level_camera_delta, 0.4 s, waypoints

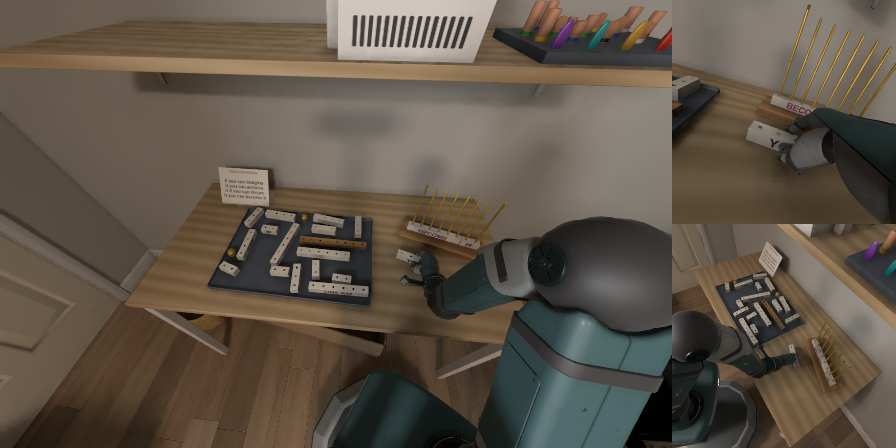R 259 669 394, -23 88 41, 53 -24 81, 0, tips 18 60 114, 22 93 126, 5 29 83. Base. Head 35 49. Camera 1437, 0 75 66, 100 0 0

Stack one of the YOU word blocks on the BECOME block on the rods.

R515355532500501498501t501509494i499490501m500499498 B500500500
